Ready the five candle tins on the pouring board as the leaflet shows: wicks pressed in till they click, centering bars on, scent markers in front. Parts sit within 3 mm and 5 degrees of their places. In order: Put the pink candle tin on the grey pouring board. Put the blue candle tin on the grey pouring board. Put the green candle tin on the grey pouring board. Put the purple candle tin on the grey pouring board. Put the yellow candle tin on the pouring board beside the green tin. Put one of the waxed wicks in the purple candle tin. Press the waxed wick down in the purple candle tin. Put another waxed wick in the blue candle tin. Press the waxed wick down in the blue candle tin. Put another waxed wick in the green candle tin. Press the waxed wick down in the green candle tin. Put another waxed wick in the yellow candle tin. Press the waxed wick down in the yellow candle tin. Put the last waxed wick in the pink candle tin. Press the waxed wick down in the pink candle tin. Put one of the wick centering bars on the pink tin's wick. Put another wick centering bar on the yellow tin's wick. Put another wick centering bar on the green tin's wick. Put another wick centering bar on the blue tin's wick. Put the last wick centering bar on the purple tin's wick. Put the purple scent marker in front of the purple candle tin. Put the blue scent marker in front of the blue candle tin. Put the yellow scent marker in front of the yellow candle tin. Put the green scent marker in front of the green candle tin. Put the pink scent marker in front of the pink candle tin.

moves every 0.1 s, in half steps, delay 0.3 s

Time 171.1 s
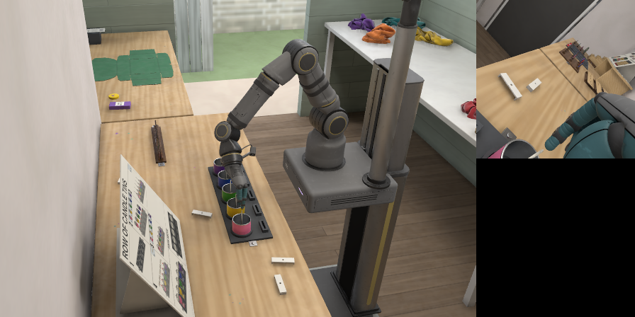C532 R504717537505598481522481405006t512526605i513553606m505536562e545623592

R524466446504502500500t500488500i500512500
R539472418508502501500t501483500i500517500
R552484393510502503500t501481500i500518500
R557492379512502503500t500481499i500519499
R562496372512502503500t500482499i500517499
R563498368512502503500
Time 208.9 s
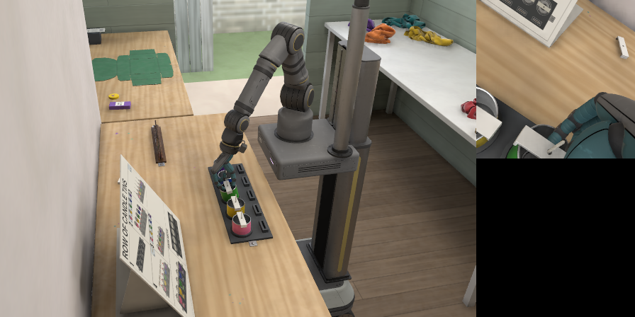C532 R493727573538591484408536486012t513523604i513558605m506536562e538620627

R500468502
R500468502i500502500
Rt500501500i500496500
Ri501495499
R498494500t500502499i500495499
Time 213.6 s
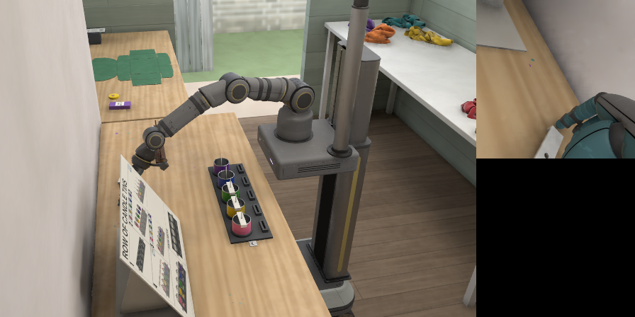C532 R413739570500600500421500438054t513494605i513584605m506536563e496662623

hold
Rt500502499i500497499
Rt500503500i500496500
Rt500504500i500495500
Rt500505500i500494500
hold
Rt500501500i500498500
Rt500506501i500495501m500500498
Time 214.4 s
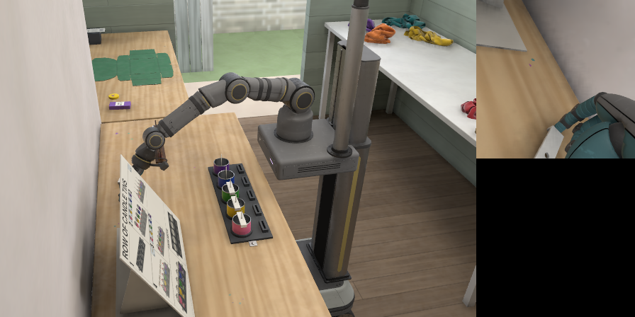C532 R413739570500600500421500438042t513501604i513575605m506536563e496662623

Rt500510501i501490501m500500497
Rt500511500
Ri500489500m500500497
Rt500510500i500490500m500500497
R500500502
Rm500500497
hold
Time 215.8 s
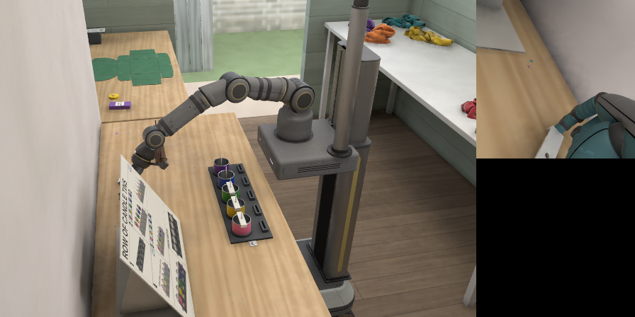C532 R413736570500600500421500438041t512502605i512574606m506536554e497659623

R560400521500480500500
R585434529500466498500
R605466533500454498500
R615484535500448498500
R621492535500446500500
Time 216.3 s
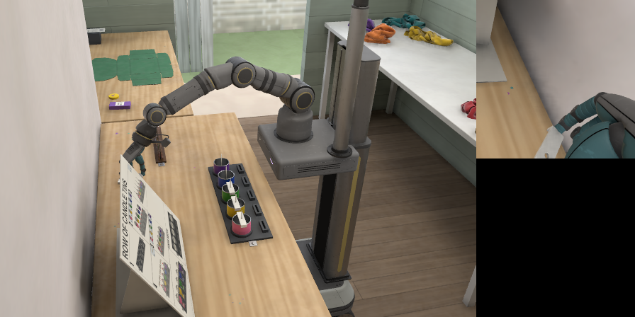C532 R419715572500600500425500434041t513502605i512574606m506537553e503643629

R621496535500446500500
R621498535500446500500e539452565
R621500537500446498500e540458559
R621500537500446498500
R621500537500446498500
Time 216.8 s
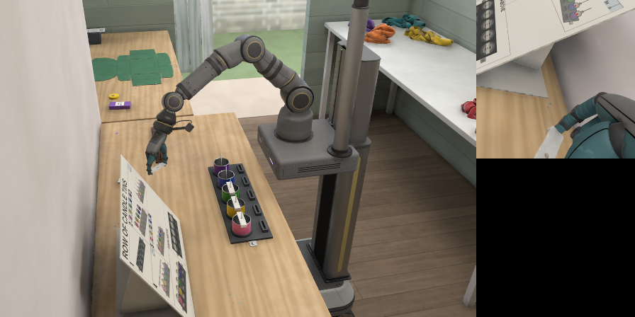C532 R442712579499600500453500412041t513502605i512574606m506537553e510631643

R619500537500446498500
R619500535500446498500
R619500535498446498500
R619502535498446498500
R617506537498446498500
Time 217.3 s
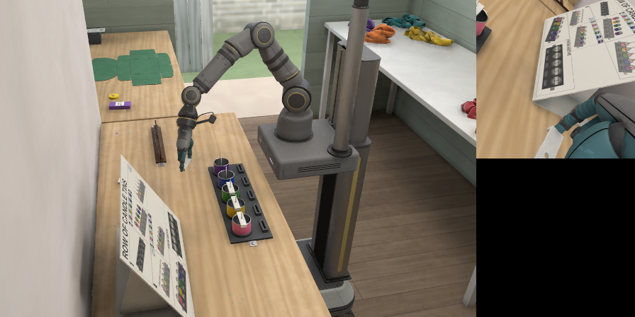C532 R462712585499600500482500402041t513502605i512574606m506537553e519624652

R613514534500448498500
R592530528500462498500
R566542519500476498500
R537536512
hold
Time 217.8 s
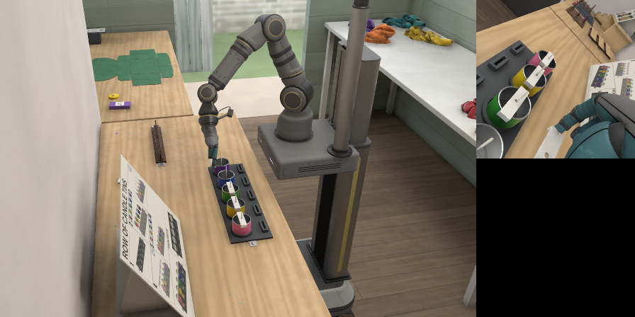C532 R484713591499600500516500401041t513502605i512574606m506537553e528619655

hold
hold
hold
hold
R500502500
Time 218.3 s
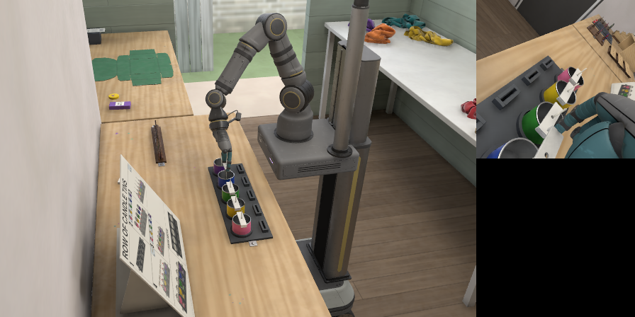C532 R491718593500600500523500403041t513502605i512574606m506537553e527620656

Rt499510500i501490500
R500508500
R500512500
R500522500
R500530502
R498536502
R500538502
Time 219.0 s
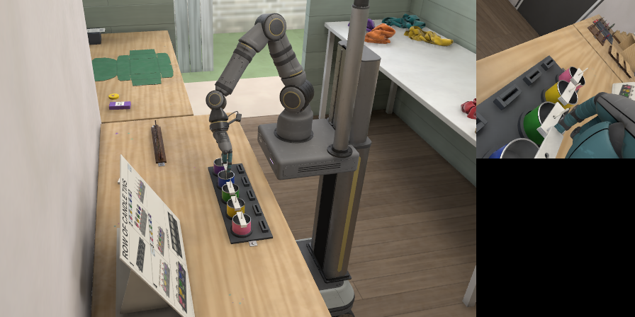C532 R491720593500600500523500403041t512502605i513574606m506537553e525621656

R498534500
R500528502
R500518500t501510500
hold
hold
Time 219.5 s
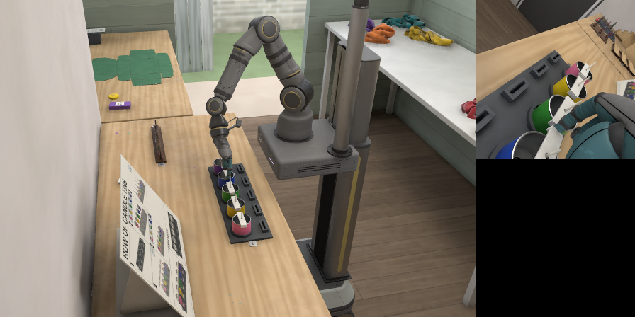C532 R491726593500600500523500403041t512502605i513574606m506537553e519624658

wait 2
Rt501505500i500495500
Rt499500500i500500501
Rt500499500i500501500
Rt500498500i500501500
Rt500498500i500502500
Rt500498500
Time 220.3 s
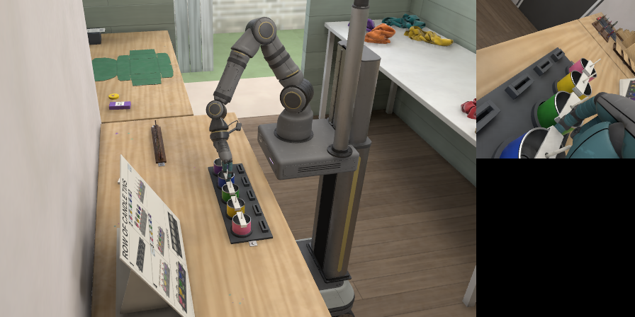C532 R491728593500600500523500403043t512501604i513576606m506537553e518624658

Ri500503500m500500501
Ri500503499m500499505
R498500502m500499507
Rt500499500m500499507
R498494502i500501500
R500486502
R500476502
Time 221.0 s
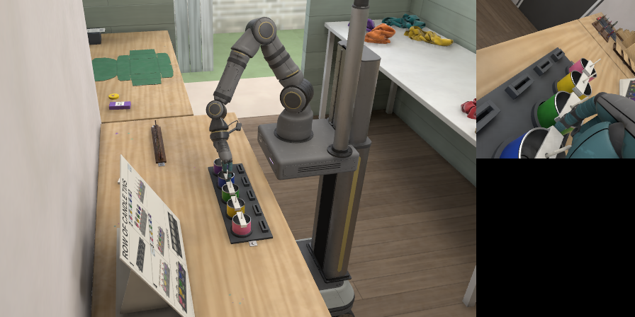C532 R491728593500600500523500403048t512498604i513580605m506536559e518625658

R500468502t501500500m499501501
R500468500
Rm500500501
Rm500500501
hold
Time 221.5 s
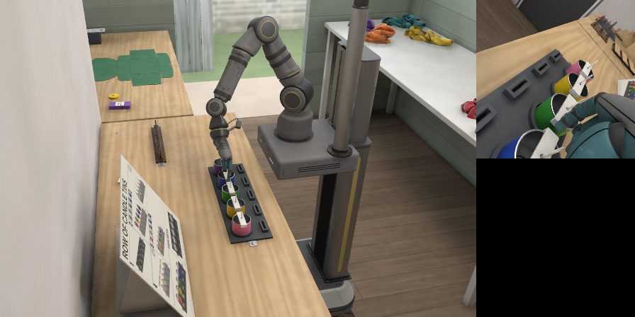C532 R491725593500600500523500403049t512497604i513581605m505536561e522622657

hold
hold
R496476502t500506500i500494500
R488456503t500511500i500489500
R469440505500510500500t500512500i500488500
R449442507500522498500t500511500i500489500
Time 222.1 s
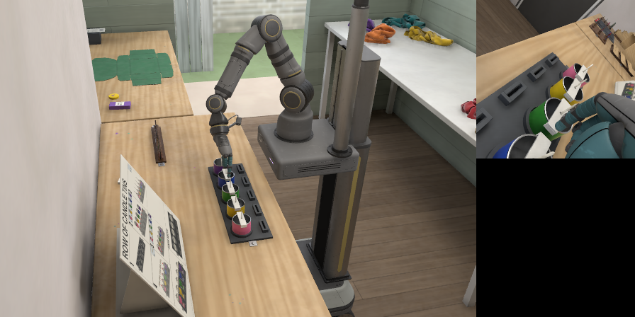C532 R491722593500600500523500403049t513498604i513581605m505537562e523622657

R431456507500536498500t500502500i500497500
R419472507500544498500t500512499i501487499m500500498
R413486509500550500500t500501500i500497500m500500501
R410494510500552500500t500503500m500500501
R410498510500554502500m500500501
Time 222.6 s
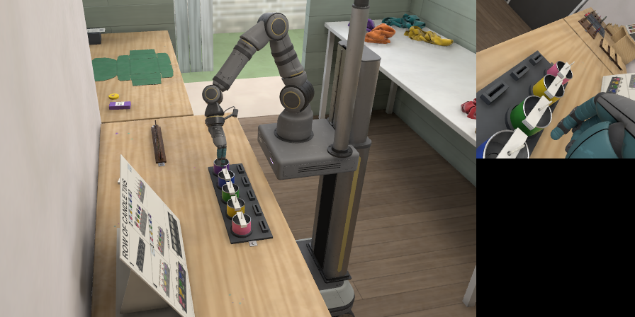C532 R484713593500600500512500401029t513510605i513567605m505537562e528619655

R411500508500554502500t500501500
R411500508500554502500
R411500508500554500500
R410500510500554500500
R410498510500554500500
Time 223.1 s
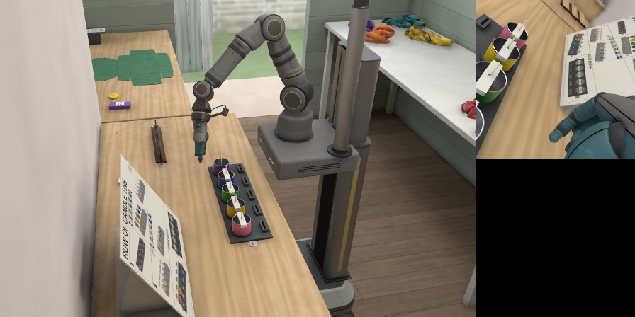C532 R467712595501600500478500402023t513514605i513563605m505537562e524621655

R411498508500554502500
R411498508500554502500
R411500508500554502500
R411500508500554502500
R411500508502554502500
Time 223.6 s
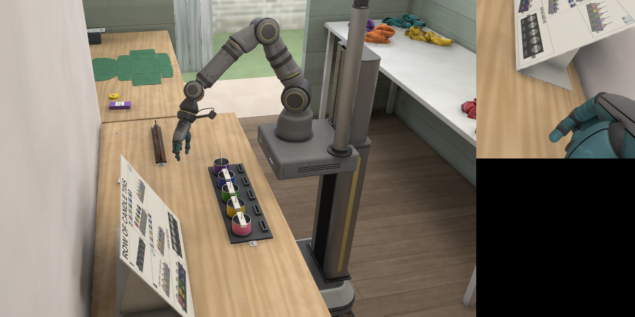C532 R450712597501600500446501416023t513515604i513563605m505537562e519623651

R411498508502552502500
R411498508502552502500
R411498508500554502500
R411498508500554502500
R411498508500554502500
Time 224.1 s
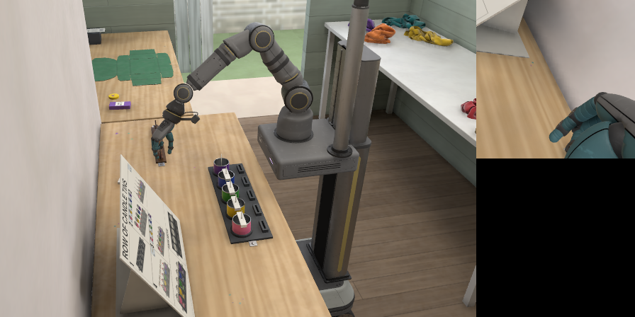C532 R432712599501600500418501442023t513515604i513563605m505537562e515627642

R410500510502554500500
R410500510502554500500
R410502510502554502500
R413508509502552502500
R419528507502546502500
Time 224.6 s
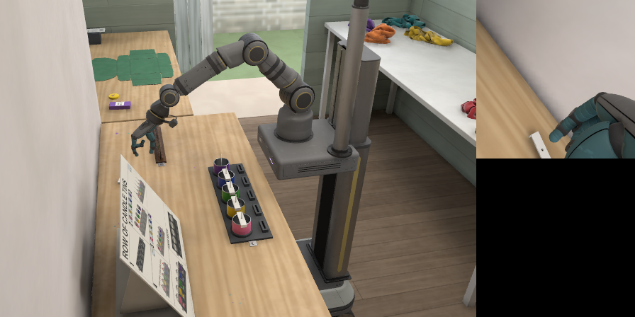C532 R417712600501600500405501470023t513515604i513563605m505537562e509635630

R427554506500538502500
R447588504500526502500
R467612505
R485614504
R496598504
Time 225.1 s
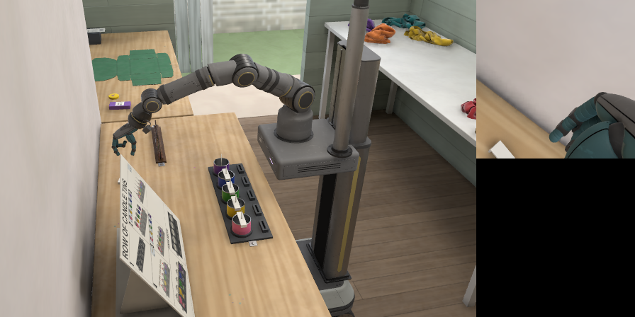C532 R401717602501600500400501501023t513515604i513563605m505537562e500652622

R500566502
hold
hold
hold
hold
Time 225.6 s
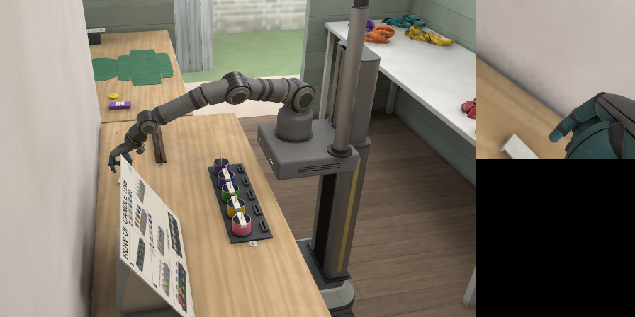C532 R398735602500600500400500505023t513515604i513563605m505537562e497662621

hold
R500502502t500503500i500498500
R500508504t500506499i500494499
R500512504t500502500i500498500
R500516502t500507499i500493499m500500499
R500514502t500499500i500501500m500501500
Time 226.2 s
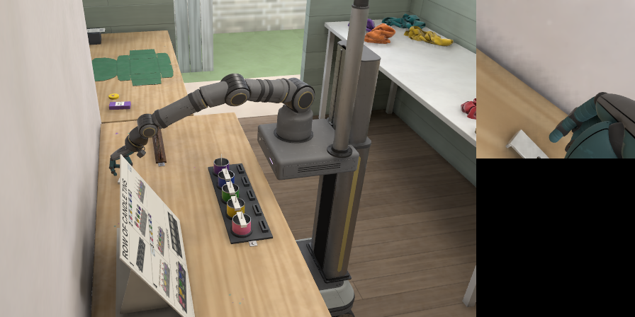C532 R399736602500600500400500505020t513517604i513562605m505537562e497663621

R500512502m500500501
Rm500500501
hold
hold
hold
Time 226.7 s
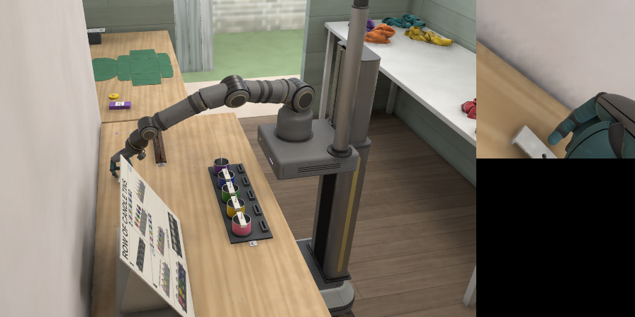C532 R398739602500600500400500505018t513518604i513561605m505537563e496664621

Rt500502500i500498500
Rt500504500i500496500
hold
Rt500504500i500496500
Rt500503500i500496500
Rt500503500i500496500
Rt500503500i500496500
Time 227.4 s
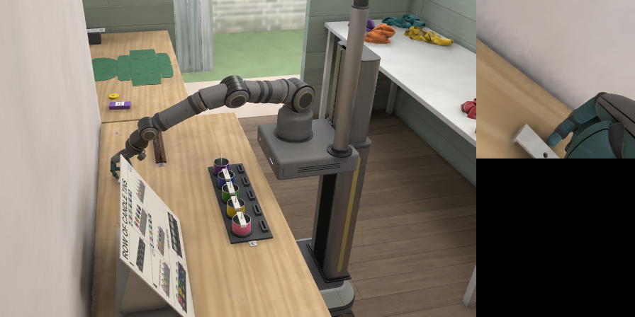C532 R398739602500600500400500505012t513522604i513557605m505537563e496664621

Rt500503500i500496500
Rt500503500i500496500
Rt500501500i500498500
Rt500505499i501495498m500500498
Rt500509497i501491496m500500497
Rt500510497
Rt501511497i501491497m500500497
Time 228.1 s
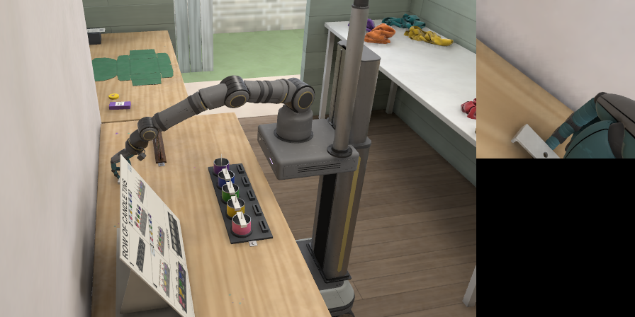C532 R398739602500600500400500505008t513524604i513553606m505537563e496664621

R500496500m500500497
R500480500
R500456500m500500497
R500424502
R502398500
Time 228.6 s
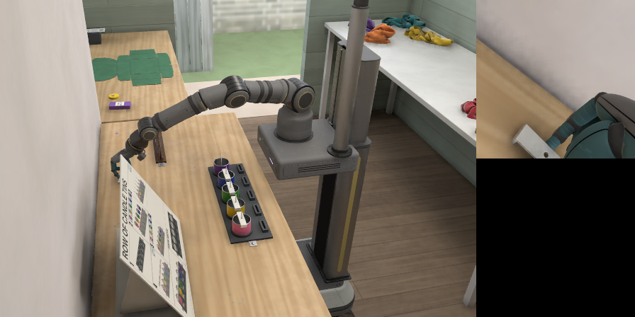C532 R398739602500600500400500505006t513526604i513552605m505537558e496664621

R511380495m500500498
R525376489
R555398474500496498500
R585428459500490498500m500501498
R610460446500486498500
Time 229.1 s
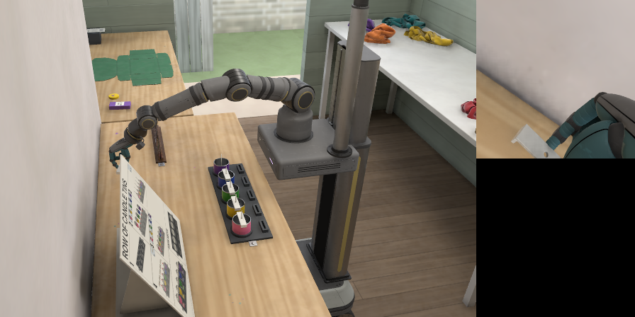C532 R399724602500600500400500505006t513526604i513552605m505537555e500655621

R623482441500486500500
R629492438500486500500
R629498438500486498500
R630498436500484498500
R629500438500484498500
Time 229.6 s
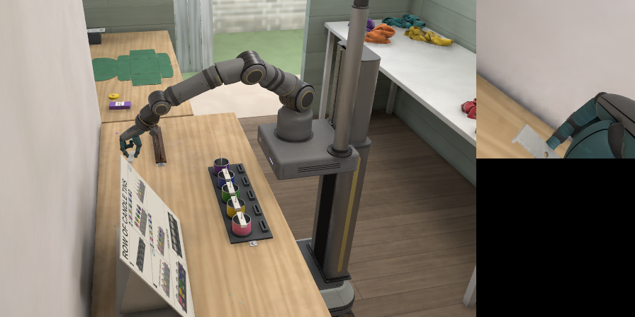C532 R416712593500600500400500498006t513526604i513552605m505538553e515638617

R630500436500482498500
R629500438500482498500
R625500439500482498500
R619500442500484498500
R604500449500486498500
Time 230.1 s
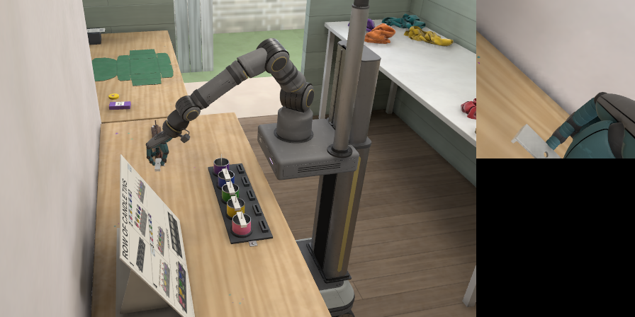C532 R442712579500600500401500487006t513526604i513552605m505538553e531629615

R587500457500488500500
R557500472
hold
hold
hold
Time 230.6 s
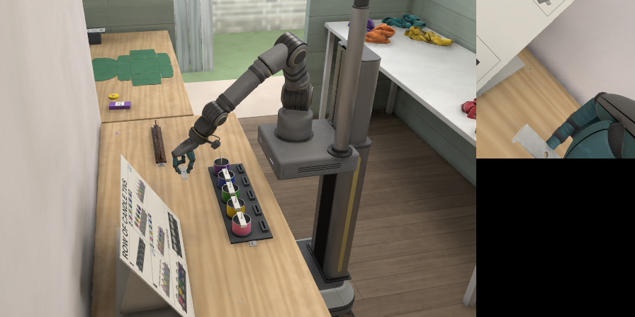C532 R460712570500600500402500478006t513526604i513552605m505538553e543625616

R500498502500500498500
hold
hold
hold
B500499500
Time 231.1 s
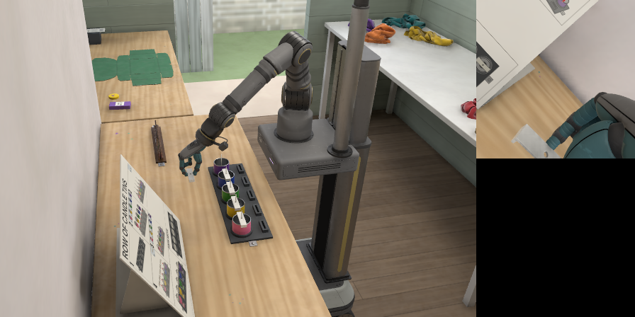C532 R463712569500600500403500477006t513526604i513552605m505538553e543625616

B495494500
B487484500
B477473500
B468463500
B462456500
B459451500
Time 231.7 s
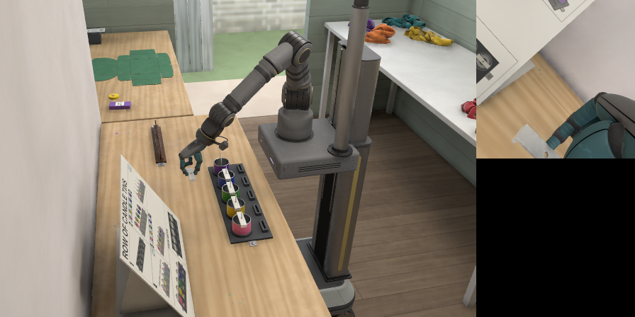C532 R466712575501600500403501477006t513526604i513552605m505538553e546625623

B459451500
B462454499
B467461499
B474470500
B484481500
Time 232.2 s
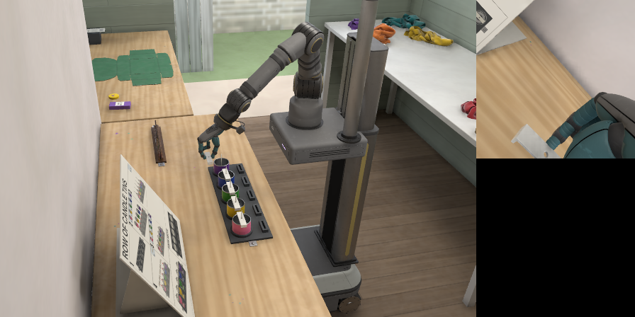C532 R480712603500600500403500477006t513526604i513552605m505538553e560625649

hold
hold
hold
hold
hold
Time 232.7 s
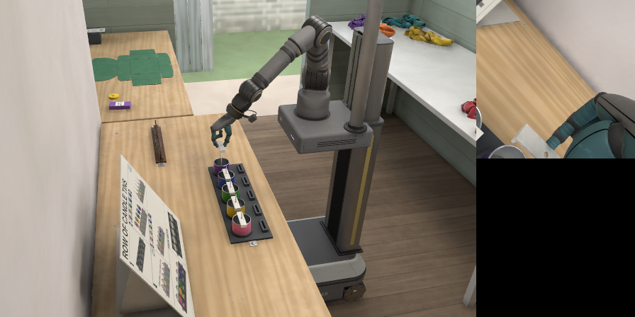C532 R485712613500600500403500477006t513526604i513552605m505538553e565625659

hold
hold
R500512502
R502524504
R502534504
R502536504
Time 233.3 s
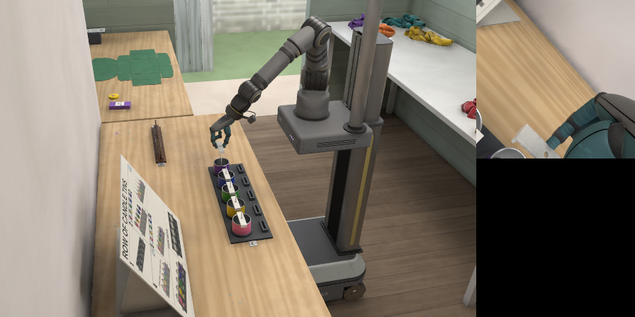C532 R485712613500600500403500477006t513526604i513552605m505538553e565625659

R500528504
R500516502
hold
hold
hold
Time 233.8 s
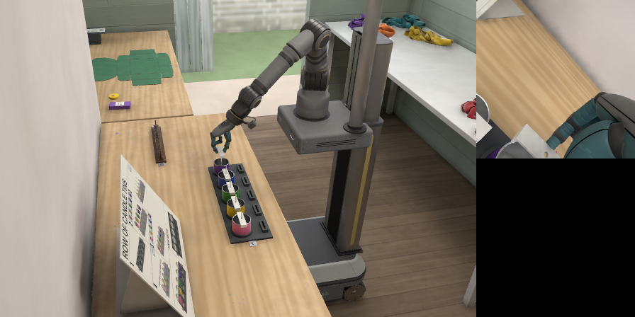C532 R485718613500600500403500478006t513526604i513552605m505538553e565627657

R500500502498500500500
R502502502496502498500
R502506502
R502512502
R500522502
R500532502
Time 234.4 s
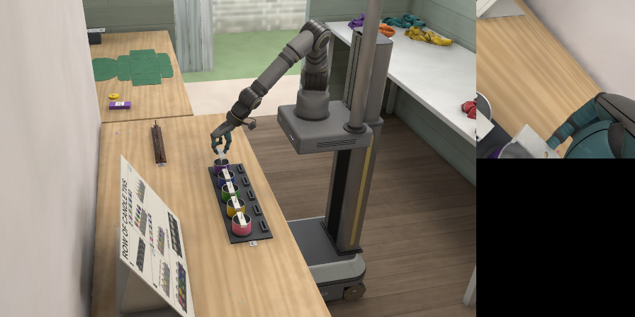C532 R486718613501600499402501478006t513526604i513552605m505538553e564627657

R500538502
R498538504
R498534504
R498528502
R500518502
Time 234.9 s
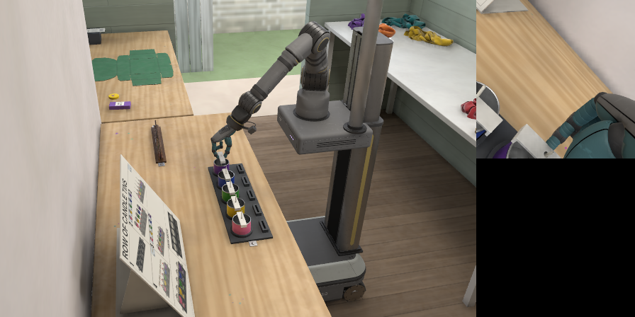C532 R486724613501600498402501478006t513526604i513552605m505538553e563629654

R500510502
R500504502
hold
hold
Rt501508498i501493499
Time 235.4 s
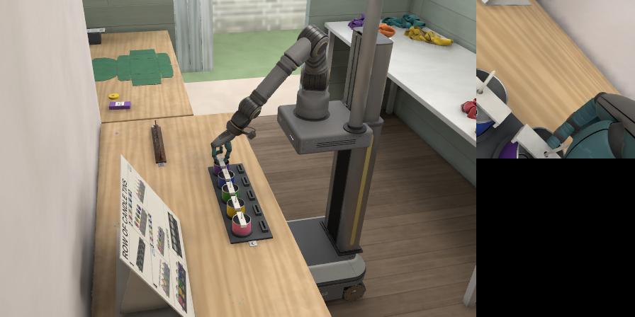C532 R486728613501600498402501478006t513526604i513552605m505538553e563631652

Rt500503499i500498499
Rt500499500i500501500
Rt500498500
Rt500498500i500502500
Rt500497500i500502500
Ri500502500
Rt500498500i500502500m500500502
Ri500502500m500499505
Rt500499500i500502500m500498506
R498496502
R498482502m500499503
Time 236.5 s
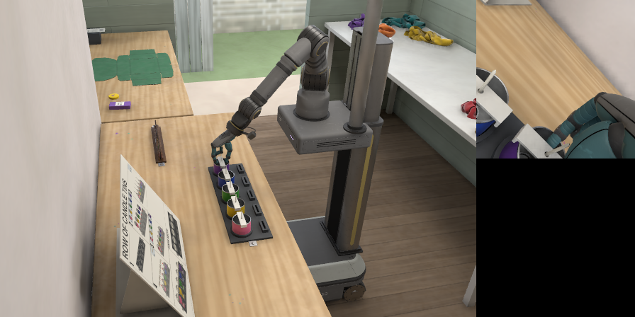C532 R486728613501600498402501478013t512522604i513556605m505538555e563631652

R498462504m500500502
R491434509m500500502
R482412522t500499500m500500502
R455418547
R429436577m500501501
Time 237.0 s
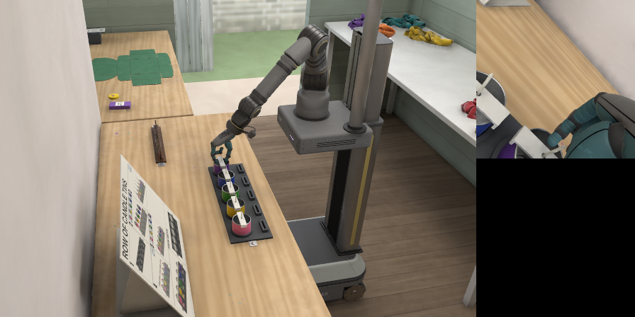C532 R486725613501600498402501478013t512521604i513558605m505536560e563629654

R407464601m500501501
R397482612
R393492617
R391496619
R391498619500500502500
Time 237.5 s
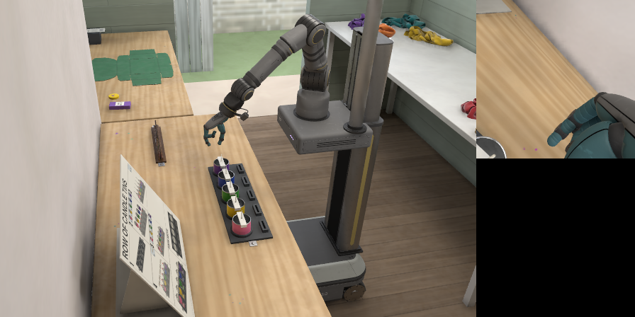C532 R475713624502600498402501478014t512521604i513558605m505536562e557624665

R390498621
R390498621
R390498621500500502500
R390500621
R392500621
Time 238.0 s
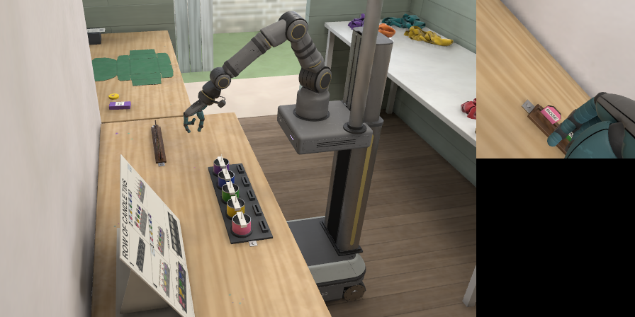C532 R455712646501600499402501478014t512521604i513558605m505536562e543626676

R392500621500500502500
R393500619
R393500619502500502500
R395506617
R404530604
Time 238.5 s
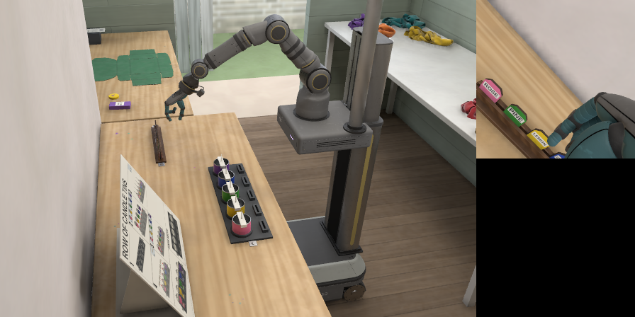C532 R435712668501600499402501478014t512521604i513558605m505536562e529633688

R420558588
R447576559
R470580535
R488558515
hold
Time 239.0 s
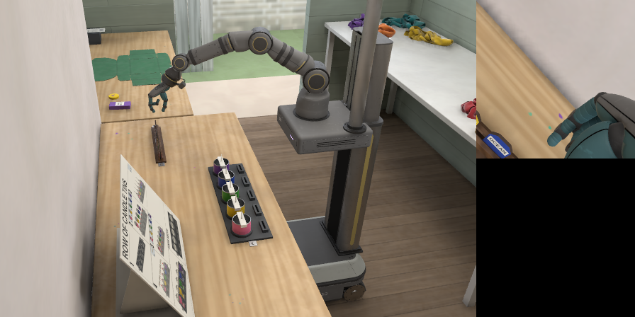C532 R417717688501600500402501478014t512521604i513558605m505536562e516650697

hold
hold
R500502500
hold
Rt501502500i500499500
